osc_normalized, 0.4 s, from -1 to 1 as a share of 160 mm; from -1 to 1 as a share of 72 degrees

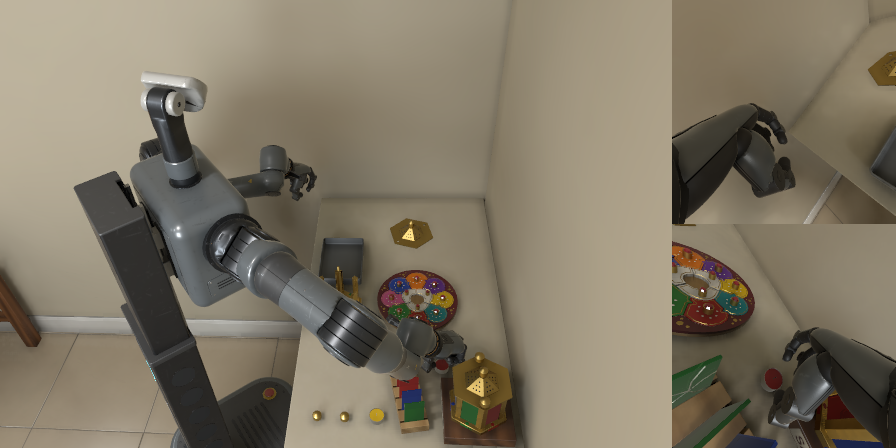R 431 -412 818, 0 0 -100, 100 -8 0, 28, tips 17 16 108, 27 77 109, 6 44 75, -13 40 67. L 441 244 921, 0 0 -100, -86 -50 0, 9, tips 17 -28 107, 26 -64 109, 6 -44 75, -13 -41 66. Base. Camera -189 -1015 2050, 37 64 -67, 83 -55 -6

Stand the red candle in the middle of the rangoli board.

[0.002, 0.004, -0.035, 0.000, 0.000, 0.000, 0.42, 0.000, 0.000, 0.000, 0.000, 0.000, 0.000, 0.000, 0.000, 0.000, 0.000, 0.000, 0.000, 0.000, 0.000, 0.000, 0.000, 0.000, 0.000, 0.81, 0.000, 0.000, 0.000, 0.000, 0.000, 0.000, 0.000, 0.000, 0.000, 0.000, 0.000, 0.000, 0.000, 0.000, 0.000]
